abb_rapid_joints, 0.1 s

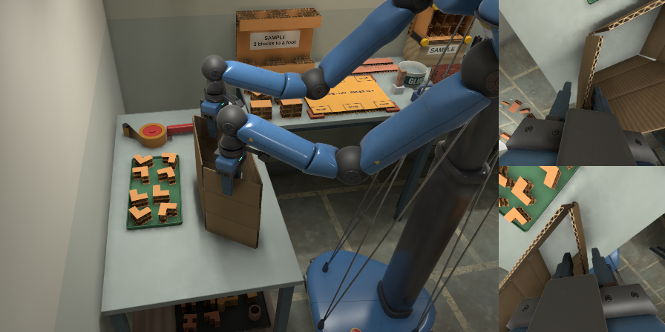R joints -4 35 73 0 -109 31, 633 -176 246, 0 0 -100, -45 -89 0, 36. L joints -14 30 82 0 -112 -12, 590 86 246, 1 0 -100, -45 -89 0, 38. Torso joints 834. Base. Camera 611 912 1048, -6 -75 -66, -100 6 3
T_ROB_R: MoveAbsJ [-4.2,35.4,73.3,-0.1,-108.7,30.9], vmax, fine, tool0;
T_ROB_R: g_MoveTo 35.6;
T_ROB_L: MoveAbsJ [-14.3,30.3,82.0,0.1,-111.9,-12.5], vmax, fine, tool0;
T_ROB_L: g_MoveTo 38.1;
Set_torso [834.4];
Set_base [0.0,0.0,0.0];

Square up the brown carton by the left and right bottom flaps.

T_ROB_R: MoveAbsJ [-4.2,35.2,73.6,-0.1,-108.8,30.9], vmax, fine, tool0;
T_ROB_R: g_MoveTo 33.0;
T_ROB_L: MoveAbsJ [-14.4,30.6,81.5,-0.1,-112.1,-12.5], vmax, fine, tool0;
T_ROB_L: g_MoveTo 33.1;
Set_base [0.0,0.1,0.0];
